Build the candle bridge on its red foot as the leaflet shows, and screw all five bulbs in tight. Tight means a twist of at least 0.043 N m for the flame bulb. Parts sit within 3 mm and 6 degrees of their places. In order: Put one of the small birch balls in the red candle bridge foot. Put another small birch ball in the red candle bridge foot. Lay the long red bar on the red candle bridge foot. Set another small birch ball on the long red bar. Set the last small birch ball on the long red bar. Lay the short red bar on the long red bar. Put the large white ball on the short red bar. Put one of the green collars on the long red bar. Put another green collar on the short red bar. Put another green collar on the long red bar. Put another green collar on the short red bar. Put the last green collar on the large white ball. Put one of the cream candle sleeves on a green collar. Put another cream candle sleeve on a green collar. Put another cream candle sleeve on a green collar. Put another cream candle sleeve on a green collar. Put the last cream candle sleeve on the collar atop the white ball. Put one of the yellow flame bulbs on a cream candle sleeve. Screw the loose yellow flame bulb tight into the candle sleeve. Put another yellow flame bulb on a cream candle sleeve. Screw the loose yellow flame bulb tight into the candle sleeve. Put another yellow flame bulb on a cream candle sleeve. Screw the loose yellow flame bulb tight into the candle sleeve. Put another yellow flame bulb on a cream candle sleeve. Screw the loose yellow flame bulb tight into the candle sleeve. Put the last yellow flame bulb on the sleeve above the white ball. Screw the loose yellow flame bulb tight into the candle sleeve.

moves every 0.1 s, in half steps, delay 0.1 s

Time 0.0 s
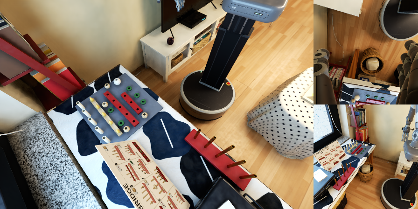C559 R520633536500600500583500444152t500408676i530590678m500590678r470590678e568489491

hold
B503500500
B512500500
B525500500
B537500500
B546500500
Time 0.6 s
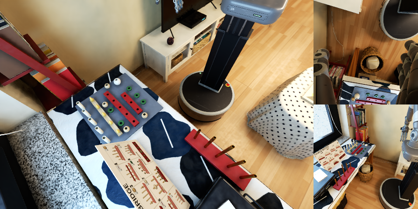C559 R513633525500600500583500444152t500408676i530590678m500590678r470590678e562489482

B553500501
B559500501
B563500500
B564500500
B561500501
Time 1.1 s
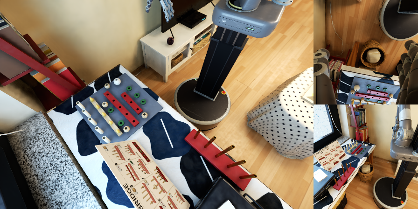C559 R494633497500600500583500444152t500408676i530590678m500590678r470590678e544489455

B557500501
B550500500
B541500500
B530500500
B519500500
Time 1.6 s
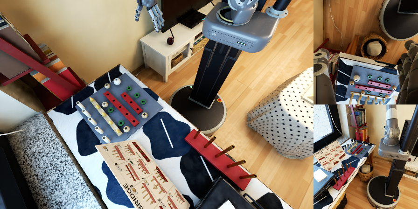C559 R482633479500600500583500445152t500408676i530590678m500590678r470590678e530490434

hold
hold
hold
hold
hold
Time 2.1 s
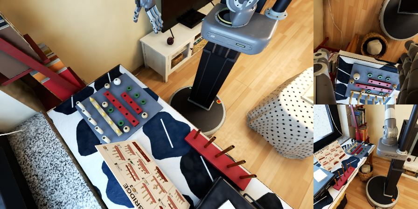C559 R481633478500600500583500445152t500408676i530590678m500590678r470590678e529489432

hold
hold
hold
R499508498e500508500
R500522500e500522500
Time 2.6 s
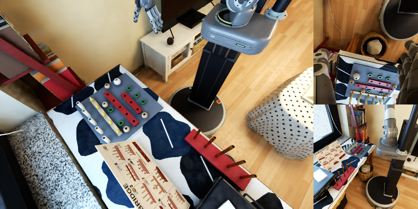C559 R481634477500600500583500445152t500408676i530590678m500590678r470590678e529490433

R500534500e500534500
R500544500e498542501
R500552500e494546502
R500548500e496544501
R500540500e500540500
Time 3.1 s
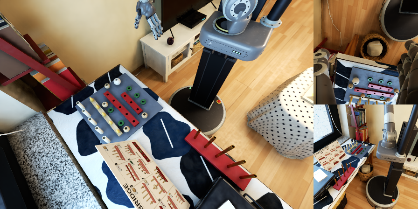C559 R481646477500600500583500445152t500408676i530590678m500590678r470590678e528502433

R502538499e502538499
R502538499e502538499
R500538500e502540499
R500540500e500542500
R500540500e500542500
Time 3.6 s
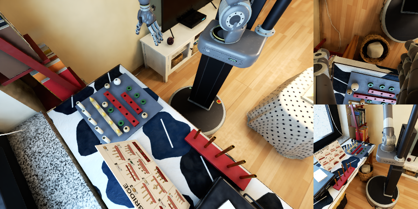C559 R481658477500600500583500445152t500408676i530590678m500590678r470590678e528513433

R500540500e500540500
R500540500e500540500
R500536500e502538499
R500526500e508534497
R500512500e508518497
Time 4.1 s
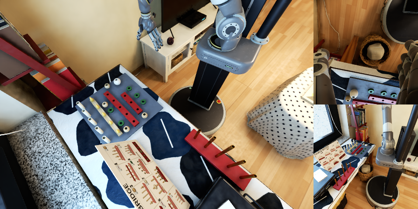C559 R481667477500600500583500444152t500408676i530590678m500590678r470590678e528523433

hold
hold
hold
hold
R473488474500464500500t500501500i500499500m500499500r500499500
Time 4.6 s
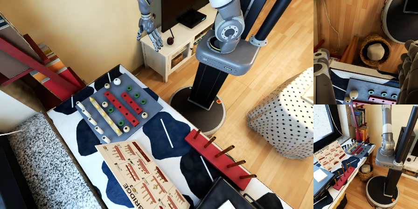C559 R481667477500600500583500444152t500408676i530590678m500590678r470590678e529524433

R445478448500430500500t500510500i500490500m500490500r500490500
R431486434500418500500t500512500i500488500m500488500r500488500
R428502433500418500500t500510499i500489499m500489499r500489499
R428512433500418500500t500508499i500490499m500490499r500490499e474518499
R428514431500418500500t500507500i500489500m500489500r500489500e473522501
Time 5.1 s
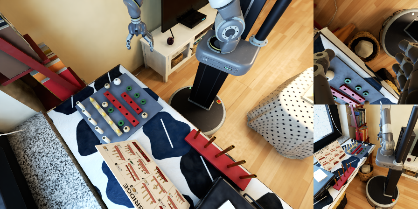C559 R461666459501600500597499524127t500422676i530573678m500573678r470573678e525526430

R428516431500420500500t500506500i500488500m500488500r500488500e468526501
R428516431499420503500t500507500i500488500m500488500r500488500
R428516433499420503500t500508499i500488500m500488500r500488500
R431516434498420501500t500508499i500488500m500488500r500488500
R430518432498420501500t500509499i500488500m500488500r500488500
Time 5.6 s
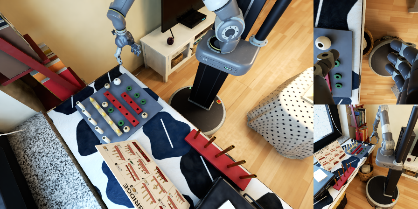C559 R442670440501600500552500586098t500433676i530554678m500554678r470554678e515534429

R428518431499418503500t500510500i500488500m500488500r500488500
R428518431501418502500t500511500i500488500m500488500r500488500
R430518432500420500500t500511500i500488500m500488500r500488500e459550498
R430518432498420501500t500511500i500489500m500489500r500489500e458556501
R429520435499420503500t500511500i500495500m500495500r500495500e459560494
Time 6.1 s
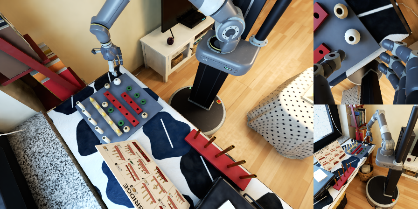C559 R422675421501600500475500597066t500448676i530537678m500537678r470537678e503548428

R431524434499418503500t500512500i500496500m500496500r500496500e457568488
R433526435501420502500t500512500e456574484
R442532447501430502500t500507500i500499500m500499500r500499500e462572484
R458536460498444501500t500506499i500495499m500495499r500495499e471564485
R480524480498468501500t500503500i500499500m500499500r500499500
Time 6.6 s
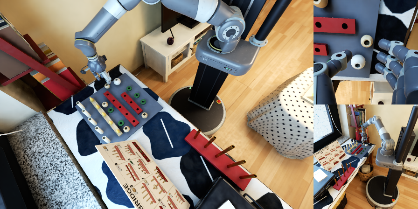C559 R407684406501600500422501562049t500460675i530533678m500533678r470533678e493568423

R493506494499490503500t500506499i500497499m500497499r500497499
R500498500t500514497i500494499m500494499r500494499
R501498502501500502500t500502500i500501500m500501500r500501500
R501504502i500503501m500503501r500503501
R504518505
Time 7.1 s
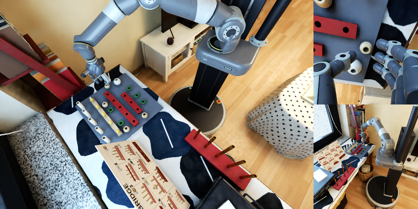C559 R406684406500600500420500560042t500466675i530532678m500532678r470532678e492569423

R507534508
R504544505
R501544502
R500536500
R500528500t500503501i500496500m500496500r500496500
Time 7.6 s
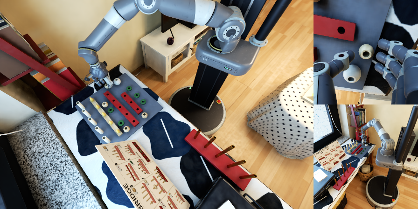C559 R407695407500600500420500560046t500464675i530533678m500533678r470533678e490575423

R500516500t500511501i500488500m500488500r500488500
R500508500t500511500i500488500m500488500r500488500
Rt500512500i500494500m500494500r500494500
Rt500502499i500501499m500499499r500501499
Rt500504498i500501499m500497498r500501499
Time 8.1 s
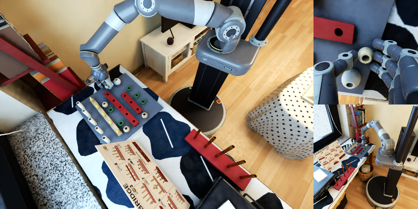C559 R407697407500600500420500561031t500473677i530523678m500527679r470523678e490576423

Rt500504497i500500499m500494497r500500499
R500498500t500506498i500497500m500493499r500497500
R500488500m500493499
R507474495500498500500
R536452476500484500500m500492498
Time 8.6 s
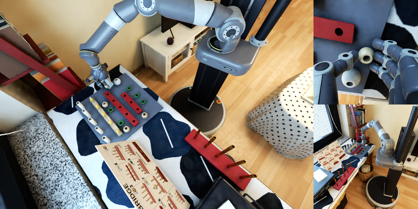C559 R407694407500600500420500560031t500473675i530521677m500527679r470521677e491574423

R568438454500470500500m500491498e535408502
R589440440500462500500e544404499
R597454434502462499500e545414490
R602464430501462497500
R602466430499462498500
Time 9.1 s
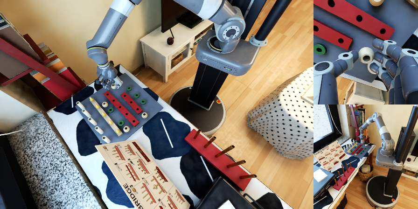C559 R431680391499600500405498531030t500473675i530521677m500527679r470521677e503549421

R603468432499462498500
R602468430501462497500
R602468428501462497500e542452482
R602468428500462496500
R601468433499462496500
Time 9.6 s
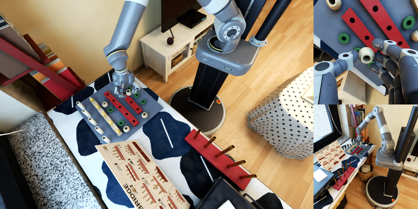C559 R459671372499600501400499494030t500473675i530521677m500527679r470521677e516533416

R600468431499462498500
R602468430501462497500
R602470430501462497500e542470480
R600470431499464498500e539474484
R600468431499462498500e540474481
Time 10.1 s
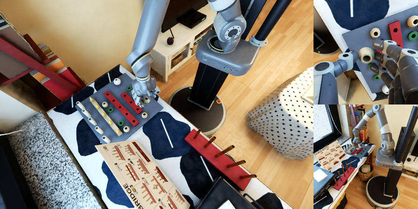C559 R488663353499600500409499459030t500473675i530521677m500527679r470521677e529523410

R602468430499462498500e539478477
R602468430501462497500e537482478
R600468431501464497500e532484477
R600470431499464498500e528486477
R600470431499462498500e525490476
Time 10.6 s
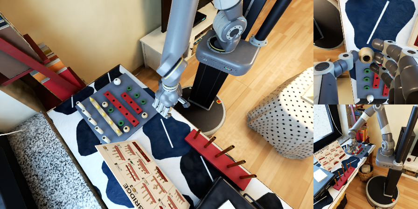C559 R519653332499600500432500427030t500473675i530521677m500527679r470521677e539518403

R600470431499462498500e523496475
R600472431499462498500e517500470
R598478432499464498500e508504465
R587492440499468498500e498510460
R568506454500474500500e492514460
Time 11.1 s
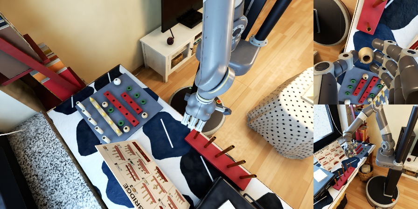C559 R545648314499600500461500408030t500473675i530521677m500527679r470521677e543518394

R538508475500484500500e493512475
R512504493e497504492
R500500500499500498500
Ri500499500m500491497r500499500
R498506501
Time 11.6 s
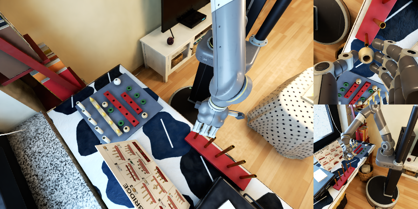C559 R548649312500600501465500406030t500473675i530521677m500527679r470521677e542520390

R497532499499500498500
R495558498
R495554498497502499500
R500534500
R503522501
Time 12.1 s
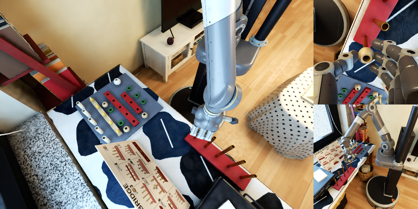C559 R548660312501600500464500407030t500473675i530520677m500527679r470520677e538524385

R500528500500500500500
R499552498
R500574500
R500582500e476542453
R500584500e478544453
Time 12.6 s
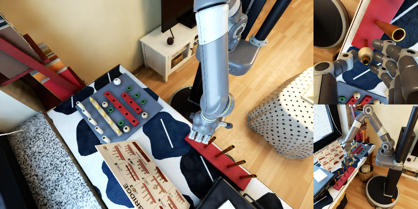C559 R548676312501600500464501407030t500473676i530520677m500526678r470520677e533532375

R501584502e486546450
R501578502t500504499m500493498e491542452
R501550502t500501500m500498500
R501522502t500499500i500501500m500501500r500501500
Rt500498500i500503500m500502500r500503500
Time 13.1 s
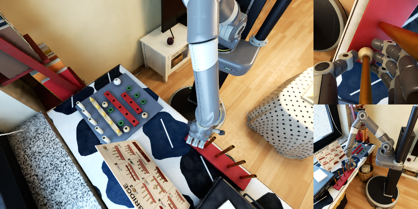C559 R548693312501600500464500407033t500472676i530521677m500528679r470521677e530542365

R500500500t500497500i500504500m500503500r500504500
Rt500495500i500505500m500504500r500505500
Rt500494500i500510501m500505500r500510501
hold
Rm500501499
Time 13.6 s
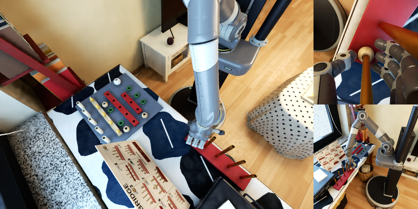C559 R548693312501600500464500407044t500466676i530530678m500533679r470530678e530541365

R498492501t500498500i500504500m500501499r500504500
R491454505500502500500
R479416512500506500500m500501500
R454410525500506500500
R430428536502506499500
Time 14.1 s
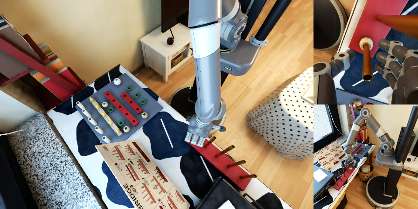C559 R542678315500600499461499408046t500464676i530534678m500534678r470534678e532532377

R412458545502508499500e478480574
R403482550502508499500
R400498552502508499500
R400508552500508500500
R400516552500506500500
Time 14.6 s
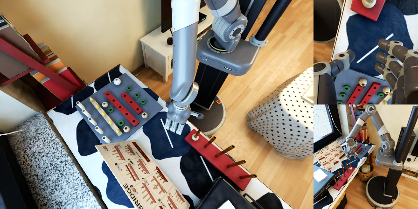C559 R514674330501600499454500411046t500464676i530534678m500534678r470534678e525530393

R402518551500506500500e461520540
R402520551500508500500e460524540
R402520551501508502500e464524537
R403522550501506502500
R407526547500506500500
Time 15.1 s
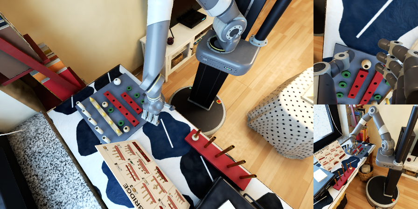C559 R486680344501600500449500414046t500464676i530534678m500534678r470534678e514537404

R421534540500506500500
R442536532501506502500
R470524517
hold
hold
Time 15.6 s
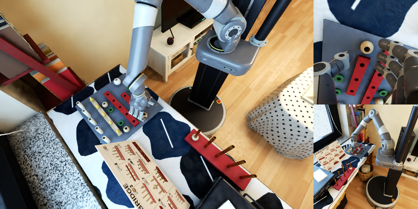C559 R476686349501600500446500416046t500464676i530534678m500534678r470534678e508543407

hold
hold
hold
R499516498
R499534496
R499538496501500502500
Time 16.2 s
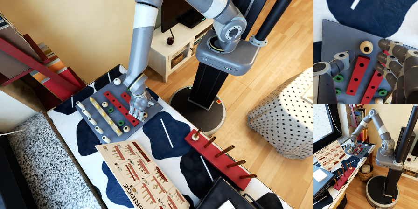C559 R476688349501600500446500416046t500464676i530534678m500534678r470534678e506545405

R499532498
R500528500
R501526502t500505500i500496500m500496500r500496500
R500516500t500512500i500488500m500488500r500488500e490514502
R502506499t500512500i500488500r500488500e493508505
